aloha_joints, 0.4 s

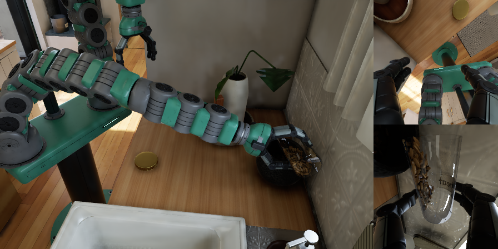R joints -57 17 27 11 44 2 -91, 942 130 1085, 88 39 -27, 14 32 94, 62, tips 0 -39 145, 12 40 146, -12 39 146. L joints -9 -3 -3 22 6 33 87, 370 133 1191, 0 0 -100, -22 -98 0, 100, tips 0 59 145, 12 -58 147, -12 -58 147. Camera 1010 -478 1600, -45 64 -62, 81 58 1
[-0.160, -0.052, -0.054, 0.392, 0.108, 0.577, 1.513, 0.80, 0.000, 0.059, 0.145, 0.012, -0.058, 0.147, -0.012, -0.058, 0.147, -0.994, 0.292, 0.473, 0.187, 0.762, 0.028, -1.589, 0.49, 0.000, -0.039, 0.145, 0.012, 0.040, 0.146, -0.012, 0.039, 0.146]

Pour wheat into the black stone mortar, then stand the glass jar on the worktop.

[-0.159, -0.052, -0.054, 0.392, 0.108, 0.577, 1.514, 0.80, 0.000, 0.060, 0.145, 0.012, -0.058, 0.147, -0.012, -0.058, 0.147, -0.974, 0.293, 0.464, 0.190, 0.776, 0.030, -1.569, 0.37, 0.000, -0.003, 0.133, 0.012, 0.010, 0.139, -0.012, 0.008, 0.139]
